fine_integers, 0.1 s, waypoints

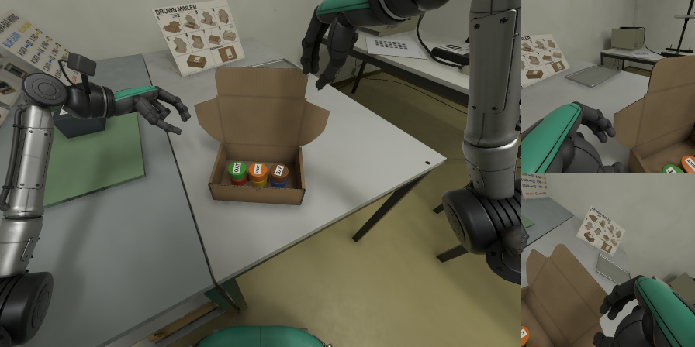R 548 -97 1031, 23 9 -97, 92 29 25, 25, tips 15 26 124, 24 66 125, 6 66 125, -10 40 66, -21 39 59. L 604 198 893, 0 -65 -76, -98 16 -14, 35, tips 15 -22 124, 24 -71 125, 6 -72 125, -10 -40 66, -22 -39 60. Base. Head 0 34. Camera 201 0 1173, 65 0 -76, 0 -100 0
54824,-9721,103114,17667,24100,3156,2479,1525,2614,12410,2358,6611,12542,619,6575,12503,-978,4026,6581,-2102,3901,5939,60408,19783,89302,16299,-20314,7501,3450,1528,-2209,12436,2366,-7140,12513,611,-7180,12541,-986,-4017,6603,-2170,-3881,5974,0,0,0,-18,6008

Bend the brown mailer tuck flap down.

58283,-5271,103770,20321,22246,3136,2751,1527,2534,12389,2346,6786,12532,619,6772,12495,-990,3995,6590,-2198,3807,6045,62206,20250,89802,17042,-17749,8370,3491,1531,-2139,12429,2369,-7164,12517,608,-7175,12490,-1000,-4039,6506,-2124,-3858,5924,2,0,7,-132,6141
